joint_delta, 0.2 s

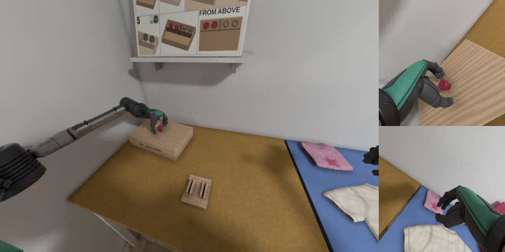R joints 83 104 -79 123 57 -35 43, 501 -418 171, 32 0 -95, 94 -6 32, 16, tips 15 31 124, 23 62 125, 6 62 125, -10 40 66, -22 39 60. L joints 73 58 -62 83 68 -50 4, 658 324 92, 12 6 -99, -94 32 -9, 62, tips 17 -4 124, 24 -81 125, 6 -81 125, -10 -40 66, -21 -39 59. Torso joints 206. Base. Head 14 26. Camera 165 22 490, 78 22 -58, 24 -97 -4

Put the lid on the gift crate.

R500500499500499501500501t500500500m500501500r500500500l500500500 L532515491545487472557494t499494500i500501500m500500500r500500500l500500500 B500500500
